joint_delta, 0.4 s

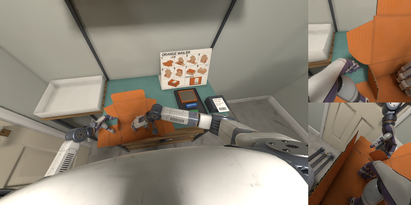R joints 32 25 -73 98 54 -52 -28, 361 43 867, 0 0 -100, 2 100 0, 61, tips 17 8 124, 22 85 125, 4 83 124, -12 85 121, -28 87 109. L joints -18 32 -3 109 55 -46 18, 408 224 898, -3 -60 -80, -100 -5 8, 94, tips 15 8 124, 21 -101 125, 4 -101 125, -13 -102 122, -28 -101 104. Torso joints 869. Base. Head -9 57. Camera 116 -11 1567, 54 -8 -84, -15 -99 0

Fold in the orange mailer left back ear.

R496498497481498509490498t498503500i499499501m500501500r500500500 L467452470490516600425500t500500500i500500500m500500500r500499500l500500501 E500500
